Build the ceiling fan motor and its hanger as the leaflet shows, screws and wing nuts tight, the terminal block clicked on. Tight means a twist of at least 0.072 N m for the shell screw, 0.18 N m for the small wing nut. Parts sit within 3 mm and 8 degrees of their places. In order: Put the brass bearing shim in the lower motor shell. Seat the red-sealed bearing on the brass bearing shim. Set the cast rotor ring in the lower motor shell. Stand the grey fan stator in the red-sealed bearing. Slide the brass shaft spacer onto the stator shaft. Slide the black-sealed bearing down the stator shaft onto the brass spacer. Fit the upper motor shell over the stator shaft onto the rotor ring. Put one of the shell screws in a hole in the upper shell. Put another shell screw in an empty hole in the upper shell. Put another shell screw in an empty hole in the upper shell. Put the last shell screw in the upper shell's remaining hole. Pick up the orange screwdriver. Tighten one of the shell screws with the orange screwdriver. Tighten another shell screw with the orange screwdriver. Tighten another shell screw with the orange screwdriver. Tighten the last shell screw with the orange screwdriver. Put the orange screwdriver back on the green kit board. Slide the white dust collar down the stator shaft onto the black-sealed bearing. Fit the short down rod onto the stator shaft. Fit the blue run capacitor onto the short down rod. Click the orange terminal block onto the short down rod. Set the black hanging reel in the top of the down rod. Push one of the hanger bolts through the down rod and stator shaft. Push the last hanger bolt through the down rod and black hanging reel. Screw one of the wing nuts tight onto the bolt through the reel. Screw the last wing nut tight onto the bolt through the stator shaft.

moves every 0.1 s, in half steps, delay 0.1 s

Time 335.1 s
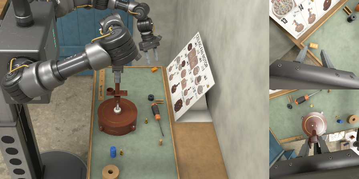C543 R491751534499600501503501400031e495663474 L538806636525590464419499442046e462728672

hold
R499504497
R497504495
R497504495
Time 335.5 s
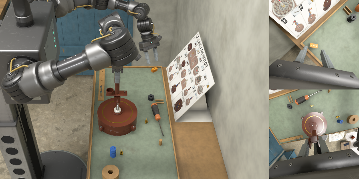C543 R491751534499600501503501400031e495663474 L538806636525590464419499442046e462728672

R497504495
R497504497
R497504497
R497506497
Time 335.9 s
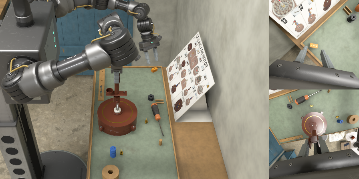C543 R490751533500600502503502400031e495662474 L538806636525590464419499442046e462728672

R497504497
R496504499
R496504499
R496504499
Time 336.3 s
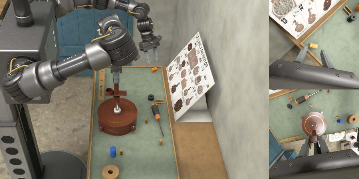C543 R490751534500600501503501400031e495662474 L538806636525590464419499442046e462728672

R496504499
R494504498
R496504501
R496504501
